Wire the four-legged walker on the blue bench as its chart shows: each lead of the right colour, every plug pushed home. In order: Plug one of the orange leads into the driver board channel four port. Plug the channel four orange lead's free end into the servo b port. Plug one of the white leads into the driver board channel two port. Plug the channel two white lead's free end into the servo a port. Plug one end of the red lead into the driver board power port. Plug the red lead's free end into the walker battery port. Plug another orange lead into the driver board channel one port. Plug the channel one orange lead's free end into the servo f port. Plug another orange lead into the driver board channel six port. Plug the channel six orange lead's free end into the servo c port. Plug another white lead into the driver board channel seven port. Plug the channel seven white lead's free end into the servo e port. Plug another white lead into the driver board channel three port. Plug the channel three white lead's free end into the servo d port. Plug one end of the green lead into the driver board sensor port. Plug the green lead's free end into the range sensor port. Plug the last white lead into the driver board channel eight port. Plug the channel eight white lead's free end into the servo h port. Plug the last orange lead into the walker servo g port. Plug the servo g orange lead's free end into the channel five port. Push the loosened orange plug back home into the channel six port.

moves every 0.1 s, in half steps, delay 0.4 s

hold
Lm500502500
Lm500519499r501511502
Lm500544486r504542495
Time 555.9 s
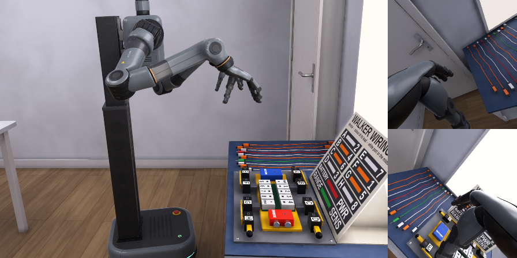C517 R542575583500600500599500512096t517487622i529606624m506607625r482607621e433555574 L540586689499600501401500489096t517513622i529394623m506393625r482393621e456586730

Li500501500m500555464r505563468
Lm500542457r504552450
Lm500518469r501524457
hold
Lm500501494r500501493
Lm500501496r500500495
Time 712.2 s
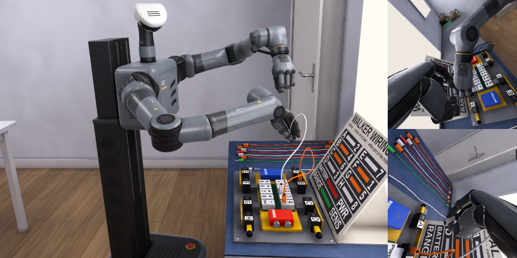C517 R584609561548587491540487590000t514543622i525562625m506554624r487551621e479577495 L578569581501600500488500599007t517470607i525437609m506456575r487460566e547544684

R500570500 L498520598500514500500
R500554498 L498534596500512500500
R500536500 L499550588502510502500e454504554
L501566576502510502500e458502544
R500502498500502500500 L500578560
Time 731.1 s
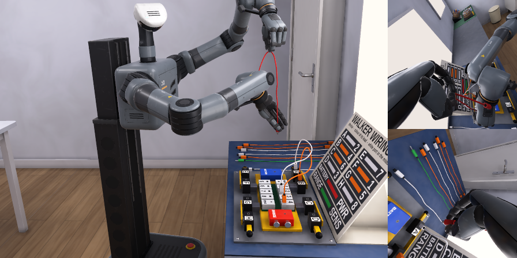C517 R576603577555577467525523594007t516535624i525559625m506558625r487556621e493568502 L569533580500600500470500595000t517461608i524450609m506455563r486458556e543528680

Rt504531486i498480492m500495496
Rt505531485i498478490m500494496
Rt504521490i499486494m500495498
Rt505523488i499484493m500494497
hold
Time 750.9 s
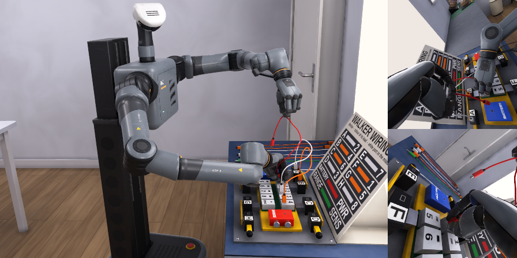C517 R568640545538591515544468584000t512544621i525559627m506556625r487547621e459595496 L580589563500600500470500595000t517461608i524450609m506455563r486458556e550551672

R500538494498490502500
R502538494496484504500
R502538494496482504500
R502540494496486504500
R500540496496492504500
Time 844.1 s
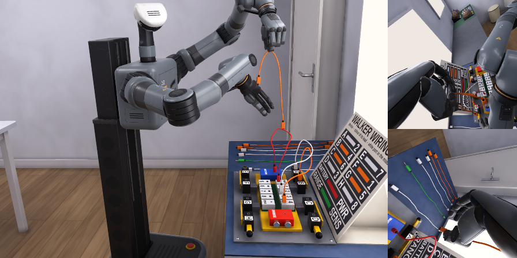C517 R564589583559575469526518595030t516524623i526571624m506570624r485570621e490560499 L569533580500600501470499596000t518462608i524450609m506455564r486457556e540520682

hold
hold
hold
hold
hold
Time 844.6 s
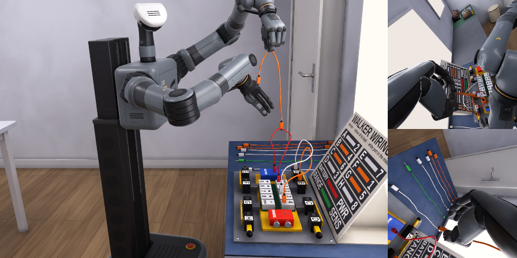C517 R564589583559575469526518595030t516524623i526571624m506570624r485570621e490560499 L569533580500600501470499596000t518462608i524450609m506455564r486457556e540520682

hold
hold
hold
hold
hold
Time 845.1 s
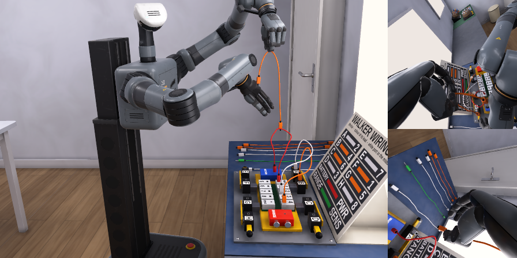C517 R564589583559575469526518595030t516524623i526571624m506570624r485570621e490560499 L569533580500600501470499596000t518462608i524450609m506455564r486457556e540520682

hold
hold
hold
R504500500t500499500i500501500m500501500
R520512497500494498500i500500501
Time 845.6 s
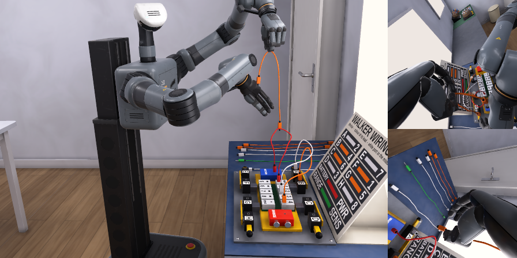C517 R564589583559575469526518595030t516524623i526571624m506570624r485570621e490560499 L569533580500600501470499596000t518462608i524450609m506455564r486457556e540520682

R538526495502488498500
R548538488502490498500i500499500
R548542486500494498500
R536538489
R524528491
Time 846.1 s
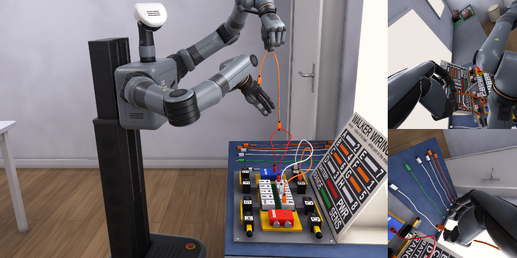C517 R565589583559575470526518595031t516523623i526571624m506570624r485570621e490561499 L569533580500600501470499596000t518462608i524450609m506455564r486457556e540520682

R512514494
hold
hold
hold
hold
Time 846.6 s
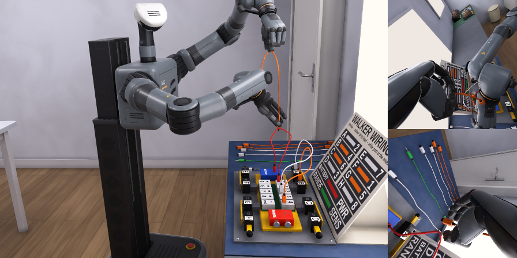C517 R577600580562574474519518596031t516523623i526570625m506571624r485570621e491567501 L569533580500600501470499596000t518462608i524450609m506455564r486457556e540520682

hold
hold
hold
hold
hold
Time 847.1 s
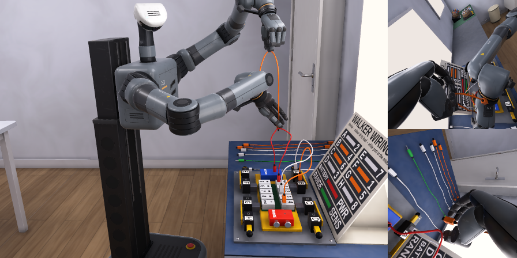C517 R577600580562574474520518596031t516523623i526570625m506571624r485570621e491567500 L569533580500600501470499596000t518462608i524450609m506455564r486457556e540520682

R500500502500496502500t501501500i500499500m500499500r500498500
R498502502502494506500t501504500i500496500m500496500r500495500
R498502502502496506500i500496500
R498502500500496504500t500504500i500495500m500496500r500495500
Rt500503500i500495500m500496500r500495500
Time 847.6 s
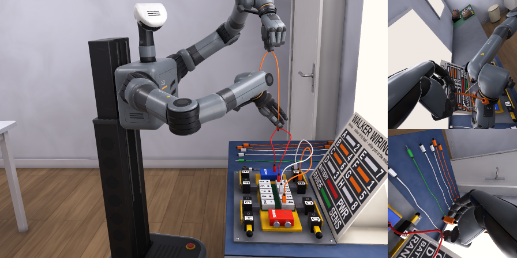C517 R577600580562574474520518596031t516523623i526570625m506571624r485570621e491567500 L569533580500600501470499596000t518462608i524450609m506455564r486457556e540520682

Rt500503500i500495500m500496500r500495500
Rt500503500i500495500m500496500r500495500
Rt500503500i500495500m500496500r500495500
Rt500504500i500495500m500496500r500495500
Rt500504500i500495500m500496500r500495500
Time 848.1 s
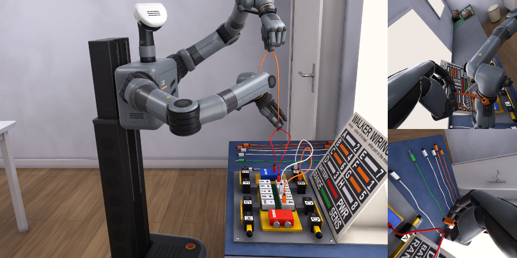C517 R576601580560577477515517597021t517527623i525564625m506566624r486564621e492568501 L569533580500600501470499596000t518462608i524450609m506455564r486457556e540520682

Rt500504500i499495500m500495500r500495500
Rt500499500i500499500m500495500r500496500
Rm500495500r500497500
Rm500495500
Rt501508498i500494498m500500499r500497500
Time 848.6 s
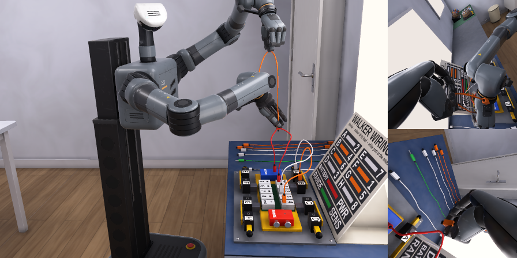C517 R576601580560577477515518597010t517532623i524558625m506559624r487556621e492568501 L569533580500600501470499596000t518462608i524450609m506455564r486457556e540520682

Rt502520494i499487496m500498498r500499500
Rt503530488i498482492m500495496r500498500
Rt504530487i498479491m500494497
Rt506527488i498476489m500495498
Rt508525489i498475488r500499500
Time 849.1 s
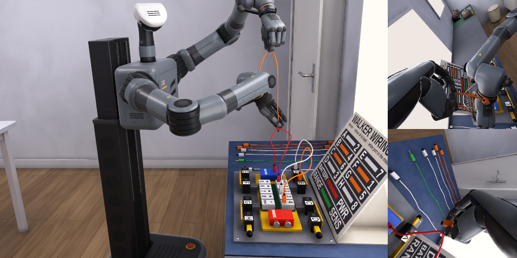C517 R576601580560577477515518597006t517531623i524556625m506553624r487551621e491568501 L569533580500600501470499596000t518462608i524450609m506455564r486457556e540520682

Rm500495498
hold
hold
hold
hold
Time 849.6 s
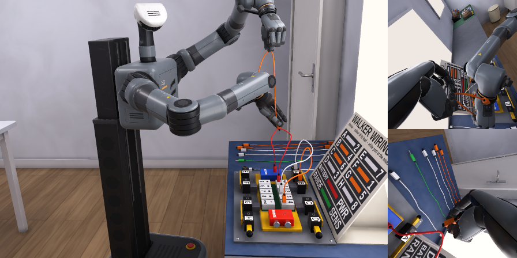C517 R576601580560577477515517597000t513539622i524557626m506550622r487549621e491568501 L569533580500600501470499596000t518462608i524450609m506455564r486457556e540520682

R497496480510504500500t509525489 L499500484
R492494456518508501500e455498470 L501502466
R490490438524512501500e441500464 L502508454
R489490428528514501500t506528488i498476490m500495498r500499500 L506516450
R489492426530514501500 L512522452e507500462
R489492426530514501500 L516526455498500500500
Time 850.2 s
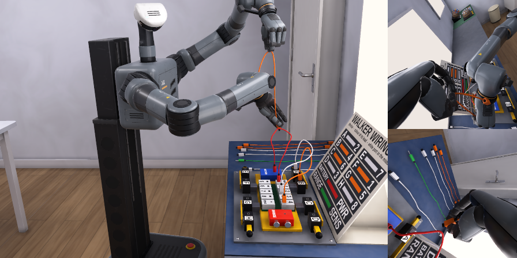C517 R576601579560577479516515598000t514538622i524557626m506550622r487549621e490568500 L569533579500600500470500596000t518462608i524450609m506455564r486457556e540520681

R489496424532514501500t507528487i498474489m500493497 L518534459
R489500422532516501500 L520538459
R489502422530516501500 L520540459
R489504424530514501500 L518542459
R489520430528514501500 L517554463
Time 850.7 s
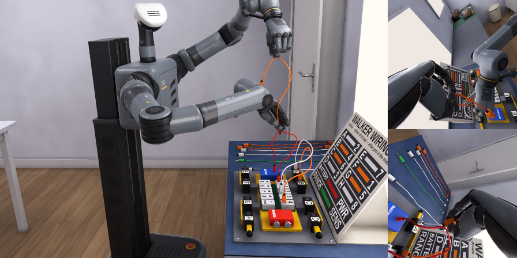C517 R573598560557582493528489595000t513540622i524558626m506550623r487548621e471570491 L571538566500600501471499596000t518462608i524450609m506455564r486457556e542521670

R490542440524512499500 L517570467e509524480
R495566462516508499500 L515590485e512530502
R499584486 L514602503e515538519
R502590500 L510600510
R500588502 L504590508
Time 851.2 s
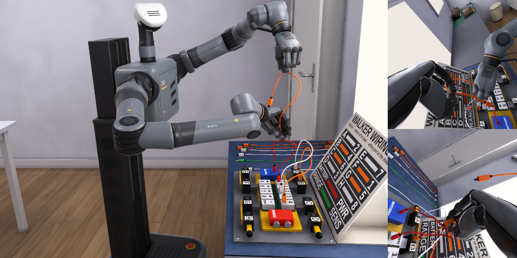C517 R570600540556582509541463583000t512539622i524557627m506550623r487548621e453577488 L577550555500600501471499596000t518462608i524450609m506455564r486457556e545526660

R498580500500502500500 L500580502
R498570498 L498570500
R498556500 L498554500e504518504
R498542502 L500540500e502510500
R500522500 L500520500
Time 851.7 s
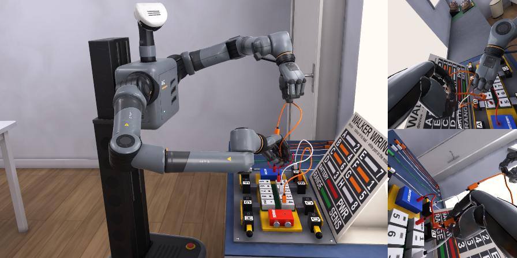C517 R569619536556582513544457579000t512539622i524557627m506550623r487548621e448591493 L580574554500600500470500596000t518462608i524450609m506455564r486457556e548536662

L498506500
hold
hold
hold
hold
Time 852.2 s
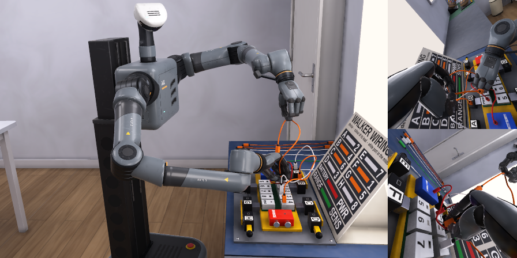C517 R569635536557581513544457579000t512539622i524557627m506550623r487548622e448599498 L580589554500600500471500596000t518462608i524450609m506455564r486457556e549541663

L500500500
hold
hold
R498502500504500504500
R498504500510500506500
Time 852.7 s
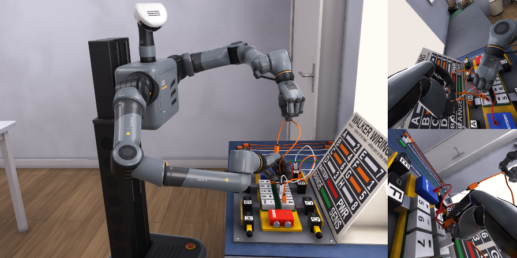C517 R569635536557581513544457579000t512539622i524557627m506550623r487548621e448599497 L580589554500600500470500596000t518462608i524450609m506455564r486457556e549541663

R498506500510500504500
R500508500
R500508500502500502500
R500506500
R500506500
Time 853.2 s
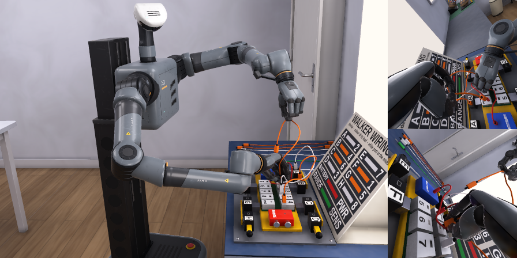C517 R569635536555582516545455577000t512539622i524557627m506550623r487548621e448599498 L580589554500600500470500596000t518462608i524450609m506455564r486457556e549541663

R500508500
hold
hold
R500490500 L502486500
R500474500 L502470500
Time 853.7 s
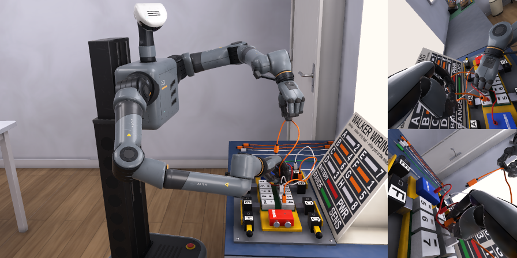C517 R569637536554582518546454576000t512540622i524557626m506550624r487548621e448600499 L580589554500600500470500596000t518462608i524450609m506455564r486457556e549541663

R500452500 L500452500
R498438502 L498440500
R498428502e501466482 L498428502
R500422502e503464482 L500424502
R502424500 L500424500
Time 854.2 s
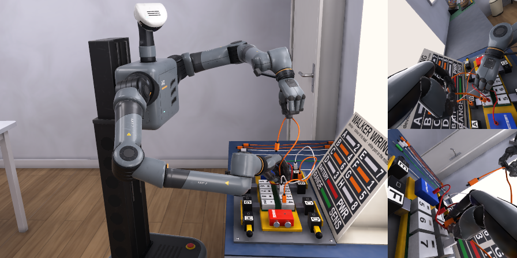C517 R569635536554582518546454576000t512540622i524557627m506550624r487548621e448599498 L580586554500600500470500596000t518462608i524450609m506455564r486457556e549540663

R500432500 L500432500
R500446500 L500446500e492474490
R500460500 L500462500
R500478502 L500480500
hold
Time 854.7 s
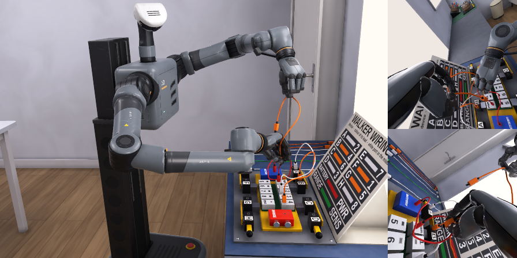C517 R569616536554583518546454576000t512540622i524557627m506550624r487548621e449589492 L580567554500600500470500596000t518462608i524450609m506455564r486457556e547533662

hold
hold
hold
hold
R482508505 L500508500
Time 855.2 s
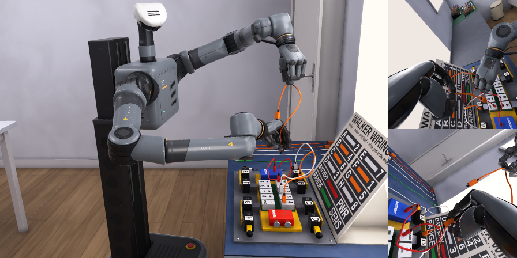C517 R569607536553583518546454576000t512540622i524557627m506550624r487548621e449584490 L580558554500600500471500596000t518462608i524450609m506455564r486457556e546529660

R464518511 L500520500
R451524516500502500500 L498534502
R445530520502502502500 L498546502
R447540520 L500558500
R455552516 L500564500e506522508
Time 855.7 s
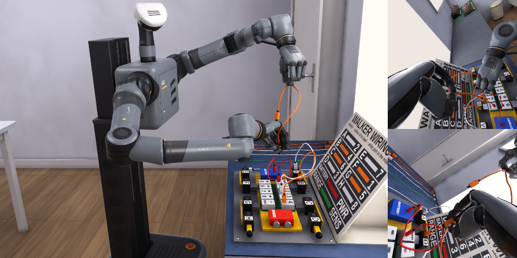C517 R566608537554583518546454576000t512540622i524557627m506550624r487548621e448584490 L580560554500600500470500596000t518462608i524450609m506455564r486457556e546529660

R468562509500502502500 L500568500e506522508
R482570505 L500566500e506524508
R494568502 L500562500e506524504
R504562500 L502552500e504520504
R518538495 L500538500
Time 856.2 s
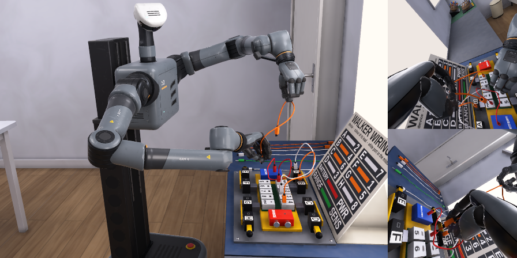C517 R553619541553583518547453575000t512540622i524557627m506550624r487548621e434586492 L580575554500600500471500596000t518462608i524450609m506455564r486457556e548535662

R530514493 L498524500
R534504493 L500512502
R534500493
R530498491 L500500500
R528498487
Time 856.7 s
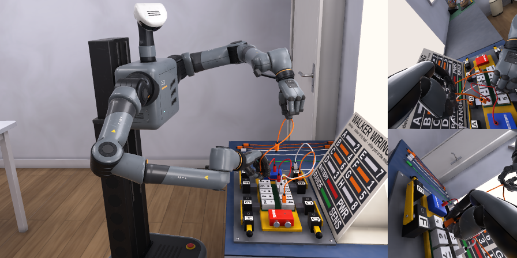C517 R554634541553583518548453574000t512540622i524557627m506550624r487548621e434595497 L580589554500600500471500596000t518462608i524450609m506455564r486457556e549540663

R527500485
R529500485
R530500487
R526500491
R516500495
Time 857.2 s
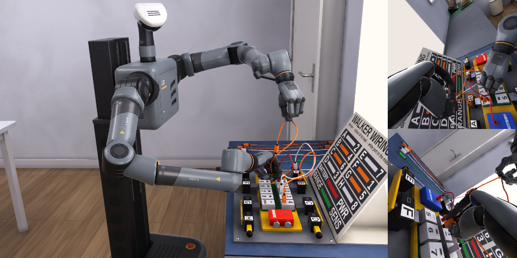C517 R562634539553583518548454575000t512540622i524557627m506550624r487548621e442597497 L580590554500600500470500596000t518462608i524450609m506455564r486457556e549541663

hold
hold
hold
hold
hold
